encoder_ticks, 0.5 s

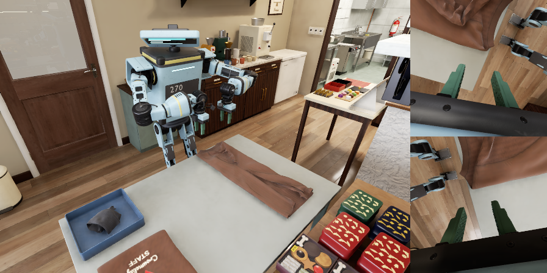R joints 78 29 -77 112 76 -99 -11, 374 -89 993, -1 0 -100, 100 3 -1, 44. L joints 83 36 -83 116 79 -93 -3, 370 126 992, 0 0 -100, -99 -14 0, 46. Torso joints 516. Base. Camera 1290 -801 1649, -66 55 -51, 63 77 0
2937,2373,1169,3322,2910,922,1921,44,2993,2457,1101,3370,2942,987,2017,46,516,0,0,2048

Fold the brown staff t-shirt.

2935,2362,1164,3314,2905,925,1918,47,2992,2449,1095,3370,2940,990,1951,46,516,0,0,2048
